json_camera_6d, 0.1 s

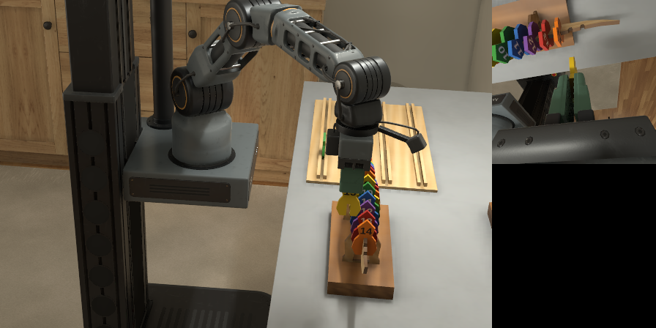R 179 33 1367, -3 89 46, -13 45 -88, 6. Base. Camera 888, 2 -89 -46
{"arm": {"position": [0.179, 0.033, 1.367], "rotation": [0.991, 0.083, -0.102, -0.129, 0.453, -0.882], "gripper": 0.006}, "base": [0.000, 0.000, 0.000]}

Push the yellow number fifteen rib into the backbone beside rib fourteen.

{"arm": {"position": [0.192, 0.046, 1.371], "rotation": [0.991, 0.083, -0.104, -0.130, 0.453, -0.882], "gripper": 0.000}, "base": [0.000, 0.000, 0.000]}
